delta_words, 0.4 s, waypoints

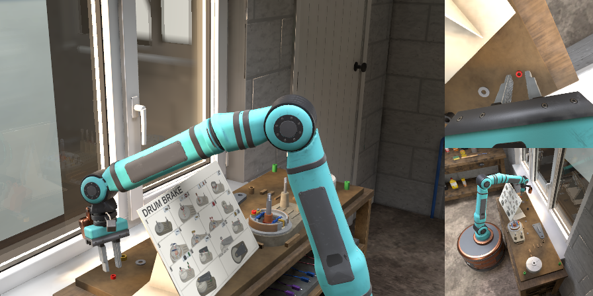R -299 794 1392, 13 98 -16, -80 0 -60, 27. Base. Camera 1564, 0 31 95, 100 -1 0

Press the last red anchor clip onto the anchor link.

R right 1 down 25 tipaway 0 B500500500
